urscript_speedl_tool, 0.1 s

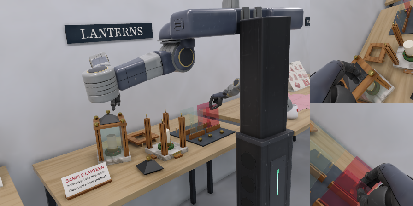R 340 438 1543, -20 96 22, -66 -30 69, 0, tips 20 54 114, 21 65 126, 4 64 126, -10 40 66, -22 39 60. L -203 265 1126, 1 100 0, -3 0 -100, 62, tips 15 -8 125, 24 -85 125, 6 -85 126, -10 -40 66, -21 -39 60. Base. Camera 591, -2 23 97, 100 8 0

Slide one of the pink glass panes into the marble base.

speedl(in_tool([0.000, 0.000, 0.000, 0.00, 0.00, 0.00]), a=5) # right
rq_move(255) # right
set_thumb([-0.006, 0.003, -0.013]) # right
set_index([0.003, -0.021, -0.011]) # right
set_middle([-0.010, -0.023, -0.009]) # right
set_ring([0.000, 0.000, 0.000]) # right
set_little([0.000, 0.000, 0.000]) # right
speedl(in_tool([0.000, 0.000, 0.000, 0.00, 0.00, 0.00]), a=5) # left
rq_move(90) # left
set_thumb([0.000, 0.000, 0.000]) # left
set_index([0.000, 0.000, 0.000]) # left
set_middle([0.000, 0.000, 0.000]) # left
set_ring([0.000, 0.000, 0.000]) # left
set_little([0.000, 0.000, 0.000]) # left
set_base([0.000, 0.000, 0.00])
